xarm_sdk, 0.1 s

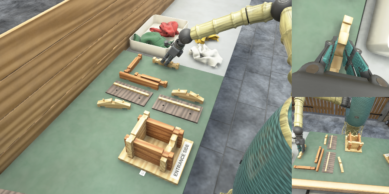R 834 -534 38, 48 10 -87, 18 -98 -1, 24. Base. Camera 231 499 880, 42 -57 -70, -81 -59 -1
arm.set_servo_cartesian([833.5, -533.6, 38.1, -179.1, -29.0, 10.1])
arm.set_gripper_position(179)
base.move(0.0, 0.0, 0.0)

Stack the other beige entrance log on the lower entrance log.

arm.set_servo_cartesian([825.1, -524.8, 66.8, -179.6, -24.3, 12.1])
arm.set_gripper_position(0)
base.move(0.2, 0.0, 0.0)
